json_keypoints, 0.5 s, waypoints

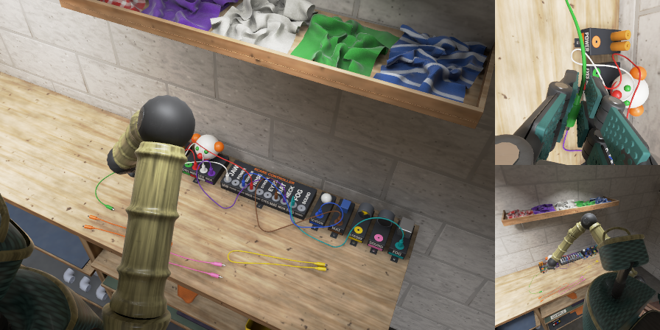R 770 122 1051, 60 4 -80, 73 -42 53, 11. Camera -117 -545 2249, 63 22 -75, 33 -95 0
{"arm": {"points": [698.1, 117.0, 1147.1, 758.7, 128.2, 1043.0, 781.6, 115.0, 1059.6]}}

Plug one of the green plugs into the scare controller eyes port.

{"arm": {"points": [704.9, -4.7, 1145.3, 791.1, 5.5, 1061.9, 800.3, -9.1, 1072.1]}}
